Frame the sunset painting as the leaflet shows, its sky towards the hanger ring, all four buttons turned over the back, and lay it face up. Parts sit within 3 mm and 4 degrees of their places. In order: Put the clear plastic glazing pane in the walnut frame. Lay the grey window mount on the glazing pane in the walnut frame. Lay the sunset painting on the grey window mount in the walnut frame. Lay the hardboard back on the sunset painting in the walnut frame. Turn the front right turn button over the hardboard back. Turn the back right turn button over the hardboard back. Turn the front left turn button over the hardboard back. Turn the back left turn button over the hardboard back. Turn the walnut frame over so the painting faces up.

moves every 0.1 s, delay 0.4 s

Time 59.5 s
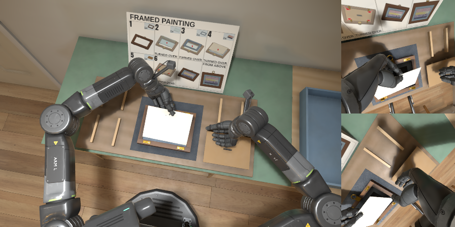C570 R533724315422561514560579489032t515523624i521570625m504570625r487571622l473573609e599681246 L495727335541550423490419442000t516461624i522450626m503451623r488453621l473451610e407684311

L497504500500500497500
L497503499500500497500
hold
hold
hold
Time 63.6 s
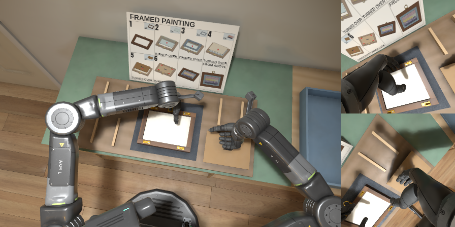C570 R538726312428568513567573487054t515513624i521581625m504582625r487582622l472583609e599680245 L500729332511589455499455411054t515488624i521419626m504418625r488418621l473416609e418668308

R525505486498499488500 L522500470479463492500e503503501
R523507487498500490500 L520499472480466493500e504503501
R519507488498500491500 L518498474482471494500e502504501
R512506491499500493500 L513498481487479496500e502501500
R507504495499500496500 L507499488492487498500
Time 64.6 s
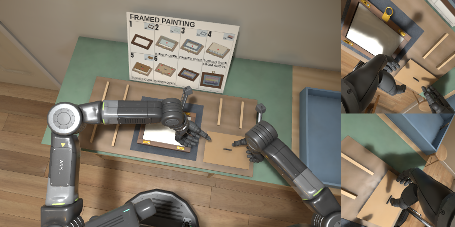C570 R561733301454588508587547484054t515512624i521581625m504582625r487582622l472584609e603681235 L522725308579551465547414479055t515488624i521418626m504418625r488418621l473415609e419669309

R499500500 Lt500494500i500505500m500505500r500505500l500506500
R499502500
R499505500 Li500505500m500505500r500505500l500506500
R499507499 Lt500496500i500505500m500505500r500505500l500506500
R499507499501500500500 Lt500497500i500505500m500505500r500505500l500506500
R499505499 Lt500497500i500506500m500505500r500505500l500506500
R499505499 L501501499t500496500i500506500m500505500r500505500l500505500
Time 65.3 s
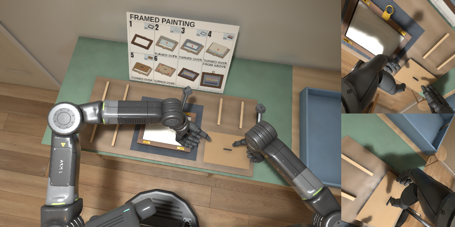C570 R562734301454588507587547484054t515512624i521581625m504582625r487582622l472584609e603681235 L522725308579551465547414480046t515484624i521422626m504422625r488422622l473421609e419669309

R500505499 L505503498t500496500i500506500m500505500r500505500l500505500
R500504499i500501501 L509506498t500496500i500506500m500505500r500505500l500505500
R500502499 L512507497t500496500i500506500m500505500r500505500l500505500
R499502499i500502501 L513509496t500496500i500506500m500505500r500505500l500505500
L513509496t500496500i500506500m500505500r500505500l500504500
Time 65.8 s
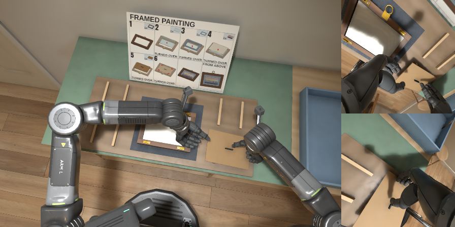C570 R562737301454588508587547485054t515512624i521581625m504582625r487582622l472584609e603682235 L523726308579551465547414480034t515479624i521431626m504430625r488429622l473429609e420669309

Ri500504500 L511508497t500496500i500506500m500505500r500505500l500504500
Ri500505500 L509505498t500496500i500506500m500505500r500505500l500504500
Ri500506500 L505502499t500495500i500506500m500505500r500505500l500504500
Lt500495500i500507500m500505500r500505500l500504500
Ri501507500 Lt500495500m500505500r500505500l500504500
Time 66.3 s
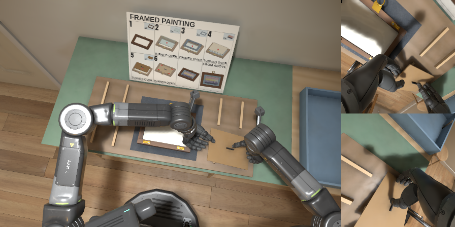C570 R562738301454589509587546485053t515512624i521579625m504582625r487582622l472584609e604683234 L530730307579551465547414480020t515473624i521440626m504437625r488437622l473436609e426672309

Lt500495500i500502499m500505500r500505500l500504500
Ri501508501m500500501 Lt500495500i500500499m500505500r500505500l500504500
Lt500495500i500499499l500504500
Lt501489497i499509497m500502499r500506500l500507500
R498502500i500507500 Lt502478491i498515494m500504497
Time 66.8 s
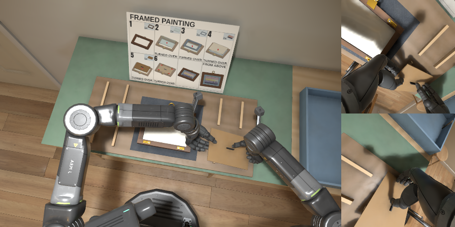C570 R562738301455589508587546485054t515512624i521580625m504582625r487582622l472584609e604683234 L532732307579551465547414480006t515466624i521447627m504445626r488445622l473443609e429673309

R499500500 L499497499t503470485i498520491m501506495
R500497499 L499495499r501505497
R503490498 L498489499t504470486i500521490m501507496r501506497
R507480497i499500500 L498483500m500507497
R508473498500500501500i500496499 L497476499r501505498
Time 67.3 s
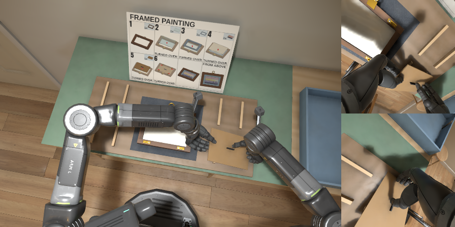C570 R562738301455589508587546485055t515512624i521582626m504582626r487582622l472584609e604683235 L532732307579551465546414480000t515463624i519449626m504449625r487451623l472451609e429673309

R506472499500500502500i500495499 L496473500e499488497
R498475503501500504500i500496500e499491500 L492472502499500499500e494486497
R488481507501500506500m500500499 L486475506499500498500m500504498e485491499
R479488510502500508500 L477480509499500496500e474498502
R473496511502500509500 L467488512498500496500e465505504
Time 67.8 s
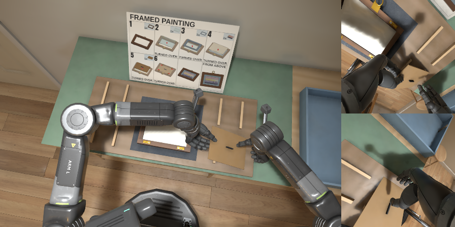C570 R565730301453588508587547485056t515512624i521585625m504582626r487582622l472584609e604682233 L531724307579551465547414480000t516463624i521450626m504451624r487453621l473451609e428670308

R470499512502500509500 L460494515498501495500e457507503
R469499512502500509500 L456499517498501495500
R470499512502501509500 L453502518498500495500
R470500512502501509500 L452502518497500495500
R470500512502500510500 L452503518497501494500
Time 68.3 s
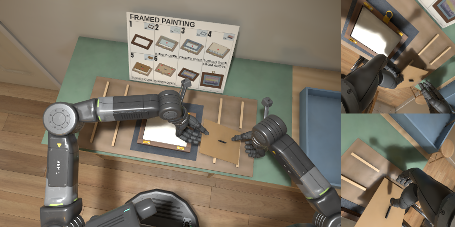C570 R559724304444582510581557486055t515512624i521582626m504582625r487582622l472584609e603679235 L523715310581547465543412481000t516463624i521450626m504451624r488453621l473451609e418667308

R469500512502500510500 L451503519497501494500t502469486m501504499
R471500511502500509500 L451503519498500494500e459516489
R474500510502500508500 L451503519498500495500e462514487
R480499508501500506500 L454503518498500495500e467514487
R486499505501500504500 L458503516498500495500e471514487
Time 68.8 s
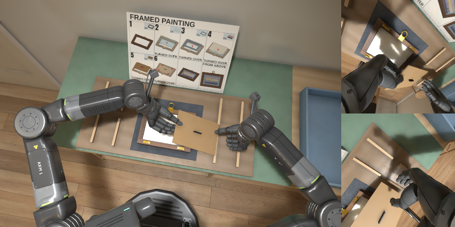C570 R541724311430571513569571487055t515512624i521582626m504582625r487582622l472584609e600679242 L497716320585537462534407485000t516463624i521450626m504451624r488453621l473451609e394675307

R492499502 L467501513498500496500
L478501508
R499499499500500501500 L489500503499501499500
L496499501
L499499500500500499500t501469485i497520491r501504498
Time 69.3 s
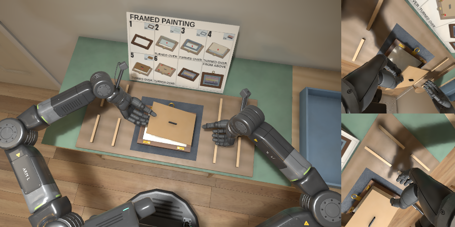C570 R530724316423562514561578489055t515512624i521582626m504582625r487582622l472584609e597680248 L474717329588528461525404488000t516463624i521450626m504451625r488453622l473451609e375682300

hold
R500499499
hold
hold
L501499499
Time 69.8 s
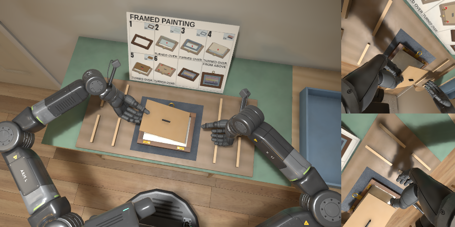C570 R530724316423562514561579489055t515512624i521582626m504582625r487582622l472584609e597680248 L470718331588526460523403489000t516463624i522450626m504451625r488453622l473451609e371684298

R501499499
hold
hold
hold
L500503499498500500500
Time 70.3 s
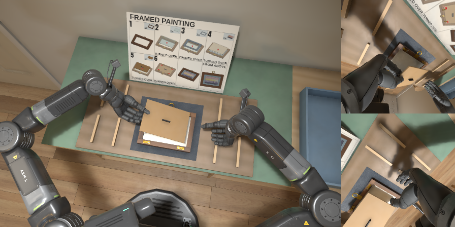C570 R530724316423562514561579489055t515512624i521582626m504582625r487582622l472584609e597681248 L470718331588526461523403489000t516464624i522451625m504451625r488453622l473451609e371684298

L500508498497499501500
L501515498495499501500
L501518498494499501500m500503499
L501518499494499500500
L500515499496499500500
R499499499 L500510499
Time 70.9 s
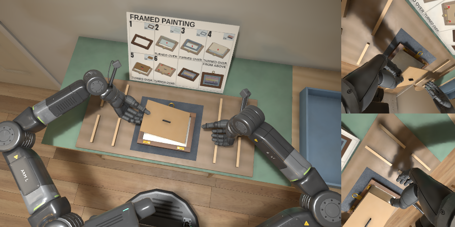C570 R530724316423562514561579489055t515512624i521582626m504582625r487582622l472584609e597681248 L470719331588525460524403491000t516464624i522451625m504451625r488453622l473451609e371685299

L499506499
L499502499500500500500
hold
hold
L500498499
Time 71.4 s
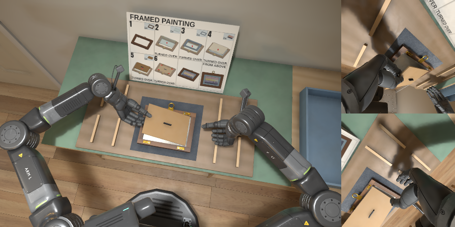C570 R530724316423562514561579489055t515512624i521582626m504582625r487582622l472584609e597681248 L471727331589523460525403499000t516464624i522451625m504451625r488453622l473451609e373689300

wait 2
L500499500
L500499501
L500499502
L500498502
L500499501
L500500500
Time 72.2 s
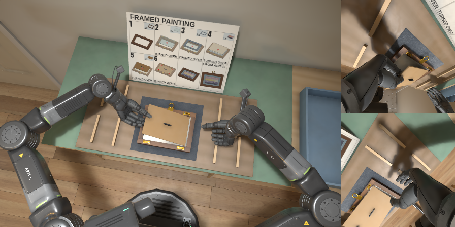C570 R530724316423562514561579489055t515512624i521582626m504582625r487582622l472584609e597681248 L471728331589523460525403499000t516464624i522451625m504451625r488453622l473451609e373689300

L499502498502500499500
L499503497504500499500t500468484i497518491r501505497
L499504496505500499500
L498504496505500499500e495498497
L498504496505500499500
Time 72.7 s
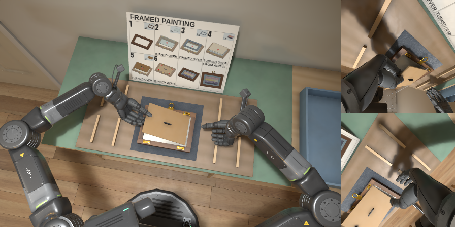C570 R530724316423562514561579489055t515512624i521582626m504582625r487582622l472584609e597681248 L471728332589523460525403499000t516464624i522451625m504451625r488453622l473451609e373690300

L499502497504500499500
hold
hold
hold
L500499500
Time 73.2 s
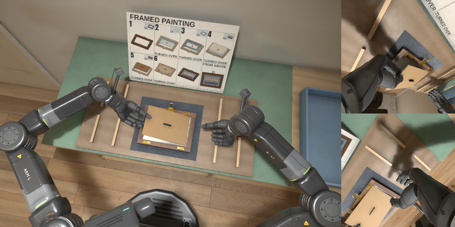C570 R530724316423562514561579489055t515512624i521582626m504582625r487582622l472584609e597681248 L471731331589525461523403492000t516463624i521449626m504450625r488453621l473451609e371690299

hold
L500499501
L500499501501500500500
L499500500503500500500
L499500498504500499500
L499500497505500499500
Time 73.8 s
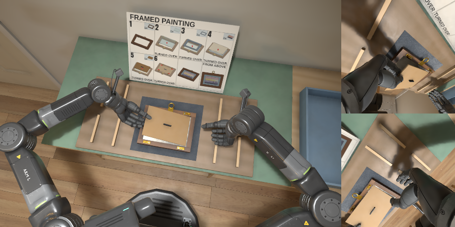C570 R530724316423562514561579489055t515512624i521582626m504582625r487582622l472584609e597681248 L471731331589525462523403490000t516462624i521449626m504450625r488453621l473451609e370690298

L499501496505500499500
L499500497505500500500
L499500498
L500499498502500500500
hold
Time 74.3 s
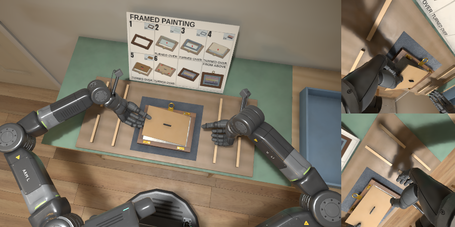C570 R530724316423562514561579489055t515512624i521582626m504582625r487582622l472584609e597681248 L470732331589526463522404485000t516462624i521449626m504450625r488453621l473451609e369690298

hold
hold
L500499499500499502500t499484494i499511496m500502499r501502499
L500499499501498504500t500501500i500501500m500501500r500501500
L502498499502497508500i500499500m500499500r500499500l500499500
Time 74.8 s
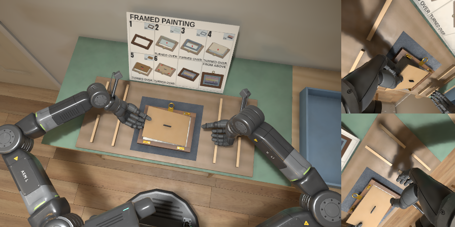C570 R530724316423562514561579489055t515512624i521582626m504582625r487582622l472584609e597681248 L470732330589528464522405480000t516462624i521449626m504450625r488453621l473451609e368690297

R500499499 L503497498503496512500t500501500i500495501m500498500r500498500l500498500
L504497497503495515500t500500499i500496500m500497499r500497500l500497500
L504497497503495516500t500501499i500498499m500497500r500497500l500496500
L505498497503495516500t499507499i500492498m500489500r500486501l499490500
L505497498503495515500t499514500i500480498m500486500r500483500l498483501e522479508
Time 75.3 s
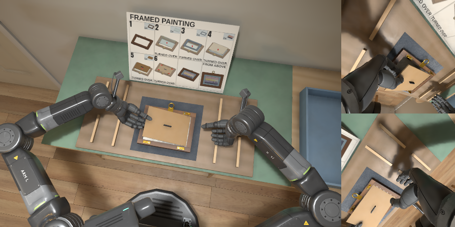C570 R530724316423562514561579489055t515512624i521582626m504582625r487582622l472584609e597681248 L471733330588536468530407480002t516466625i521449626m504450625r487452621l473451609e369688297

L504498498503495515500t499512501i500479498l500483500e524477507
L504497498503495516500t500505500i500483498m500491500r500492499e526479507
L504498497503495516500i500497500r500495500l501494500e528481507
L504498498503495516500t500498500i500503502l500497500
R498499499500500499500 L504498498503495515500r500498500
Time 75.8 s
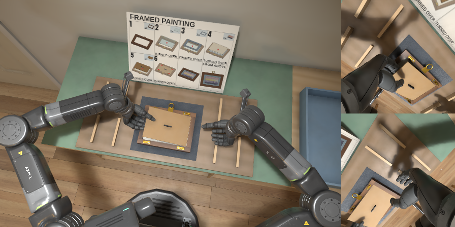C570 R530724316423562514561579489055t515512624i521582626m504582625r487582622l472584609e597681248 L472733330577559477556420480024t515475624i521435625m504437625r488437622l471437610e378678301

R496498498500499498500 L505497498503495515500r500499500
R491499496500497496500 L504500498503496515500
R487499494500496494500 L502501498503497514500i500501500
R484499493500495493500e491490512 L500504499502498512500
R483499493499495493500e489489514 L498504499502499510500r500501500
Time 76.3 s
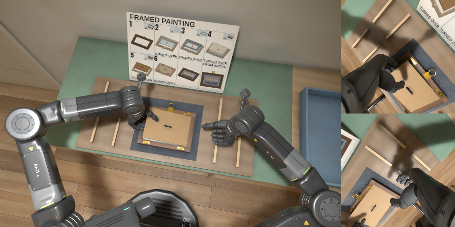C570 R530724316423562514561578489055t515512624i521582626m504582625r487582622l472584609e597681248 L474733329559579487577439482032t515476624i521429625m504430625r487429622l472427609e391668304

R483499493499494493500 L496505500502499508500
R483499493499494493500 L494503500502500506500
R483499493500495492500 L493502500
R483499494500495492500 L492499500500500501500
R483499493499495493500 L491496501
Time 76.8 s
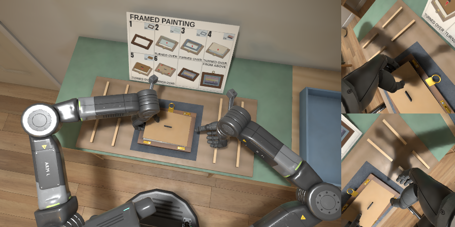C570 R524724313429570508570571493055t515512624i521582626m504582625r487582622l472584609e594677253 L474735329541591492589458483031t515476624i521430625m504430625r487429622l472427609e404664306

R484499494499495494500 L491492500
R488499495499496495500 L491487496500502498500
R492499496500497497500 L490483491499505495500
L487482485497508492500
L485484481496510490500
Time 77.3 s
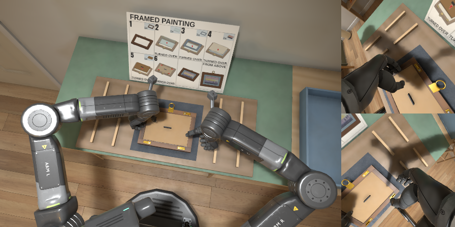C570 R516725310438579501579562500055t515512624i521582626m504582625r487582622l472584609e588673260 L470735330537592493591462483031t515476624i521430625m504430625r487430622l472427609e404663306

L484488480497510489500
L485490481497509489500e464505488
L488492485497507491500e472503489
R500499499500500499500 L493494490498505494500
L497497495
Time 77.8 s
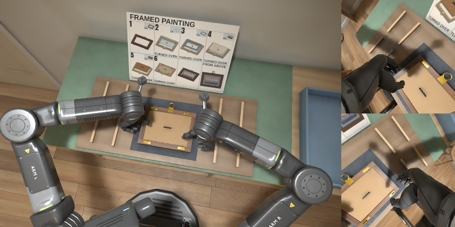C570 R514725308441581499581559502055t515512624i521582626m504582625r487582622l472584609e585671263 L465728324547587485583451475031t515476624i521430625m504430625r487430622l472427609e392662302

hold
L500499499
hold
hold
Lt504498500i500496500m500499501
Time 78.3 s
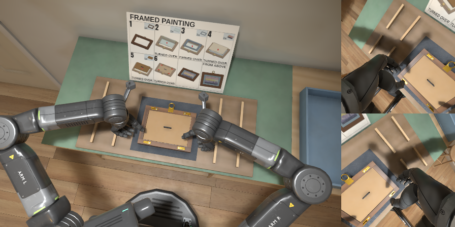C570 R513725308442581498581558502055t515512624i521582626m504582625r487582622l472584609e584671263 L461725318555581478575441469031t515476624i521430625m504430625r487430622l472427609e379664297

Lt529485497i501477500m500486504r500495501l500499500
Lt548465485i503454493m500459502r499483502l497491499
Lt547447469i505437476m500440492r497452495l494479496
Lt521439457i504453476m501434475r496438481l490462485
Lt493449461m501457476r496448476l491463481
Lt484471478i501493493r498472481
Lt491492496i499502501m500496496
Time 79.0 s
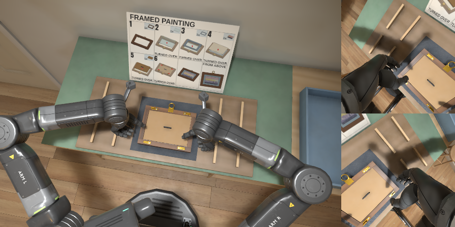C570 R513725308442581498581558502055t515512624i521582626m504582625r487582622l472584609e584671263 L461725318554581478575441469035t532469624i521416626m504422628r487427622l472427609e380664297

Lt497506506i494522517m499520514r500507505l500499499
Lt495521512i491554526m499569519r502550521l502518511
Lt485534511i493576518m501599488r506591500l510560510
Lt473544502i497567506m503582458r507589462l515576481
Lt472538494i500540497m503540455r505552451l513557459
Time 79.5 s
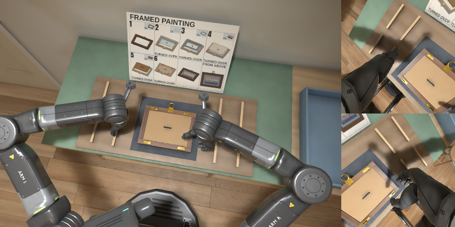C570 R513725308442581498581558502055t515512624i521582626m504582625r487582622l472584609e584671263 L461725318554581478575441469028t558397575i526361603m504349605r482357600l461382590e380664297

Lt480525495i501518496m501509477r502514467l509522464
Lt490510495i500506498m500502493r501502490
Lt496503499i501503499m500500495r500500494l501500495
Rt505502501i500503500m500501501 Lt498502499i500502499r500500495l500500496
Rt529516499i501519498m500510501r500504500l500501500 Lt498502499
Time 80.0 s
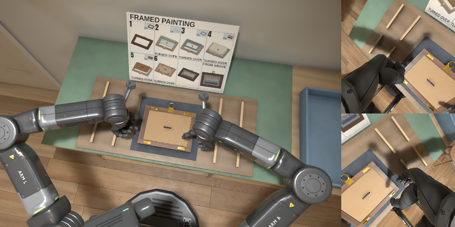C570 R514725308442581498581558502055t515512624i521582626m504582625r487582622l472584609e584671263 L461725318554581478575441469000t533442585i517446626m506455584r489459580l474459578e380664297

Rt550540487i503540489m500535500r499515500l497508498
Rt550561469i505547480m500555489r497539494l493522491
Rt522570456i505540475m500557477r496553480l490529484 Lt499499500i500498501
Rt492557460i503522483m500537477r496544477l491526482 Li500498501
Rt484533477i501512489l495516486
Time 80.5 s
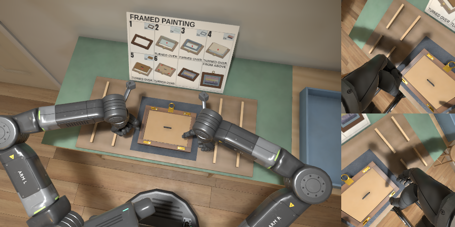C570 R514725308442581498581558502056t523515625i521587626m504584626r487583622l472585609e584671263 L461725318554581478575441469000t523456581i517453624m506456575r490460566l478461560e380664297

Rt492510493i499501500m500503496l498507494
Rt497494506i493479518m500478516r500493506l500501499
Rt493478513i490445530m500430521r502450521l501482512
Rt481465512i492419523m501400489r506409502l510440511
Rt469456501i497429508m502418459r507410463l515423482
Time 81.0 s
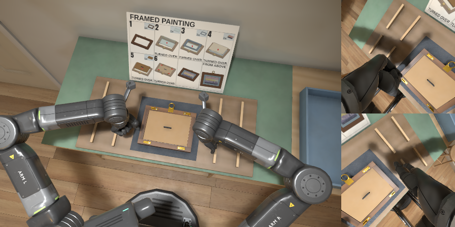C570 R514725308442581498581558502032t562600576i527641599m504652604r483642601l461618590e584671263 L461725318554581478575441469000t521456580i518453624m506456574r490460566l478462560e380664297

Rt471463495i501457497m501460455r505447451l513441459
Rt480475493i501485497l509477464
Rt492491496i500495499l504497485
Rt496496497m501500495r500500494l501500495
R497502495500500501500i500498499r500500495l500500496 L502501500
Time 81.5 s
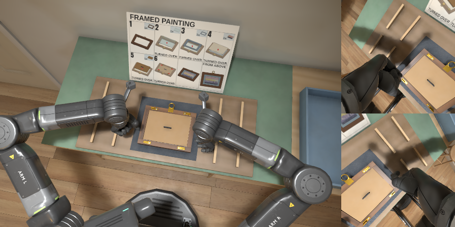C570 R513725308442581498581558502000t542569588i516565628m505552602r488554604l469562600e584671263 L461725318554581478575441469000t521456580i518452625m506456574r490460566l478462560e380664297

R492508488500500503500 L507504501
R486515480500500506500m500500499 L514509504
R482522473500500508500i500498500 L520513506
R483523475500500507500 L524515507500500501500
R489521483500500504500e504509499 L525516507
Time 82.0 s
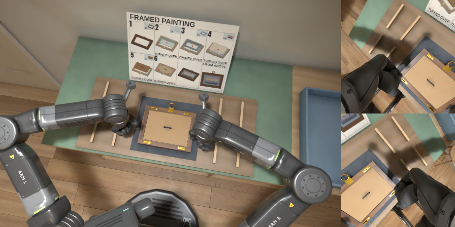C570 R513725308442581498581558502000t522545581i517549625m506544576r490540569l478538562e584671263 L461725318554581478575441469000t521456580i518452625m506456574r490460566l478462560e380664298

R496515494500500502500i500501500 L524516507
R499511500 L523516507
R501506505 L519514506
R502502507 L512512503
R502500509 L505509501501500501500
